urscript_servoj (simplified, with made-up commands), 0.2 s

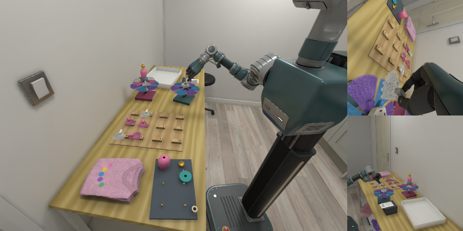R joints -38 46 71 104 99 -86 -93, 303 -544 197, 48 -25 -84, 50 86 3, 0, tips 14 37 124, 16 58 125, 7 44 65, -10 42 59, -21 41 53. Torso joints 705. Base. Camera 526 435 634, -10 -79 -60, -99 11 2
servoj([-0.6642, 0.8112, 1.2427, 1.8200, 1.7248, -1.4970, -1.6247])
rq_move(255)
set_thumb([0.014, 0.037, 0.124])
set_index([0.016, 0.058, 0.125])
set_middle([0.007, 0.044, 0.065])
set_ring([-0.010, 0.042, 0.059])
set_little([-0.021, 0.041, 0.053])
set_torso([0.705])
set_base([0.000, 0.000, 0.0000])

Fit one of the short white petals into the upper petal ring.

servoj([-0.6623, 0.8087, 1.2448, 1.7908, 1.7179, -1.4958, -1.6423])
set_thumb([0.015, 0.041, 0.123])
set_index([0.016, 0.054, 0.124])
set_ring([-0.011, 0.042, 0.058])
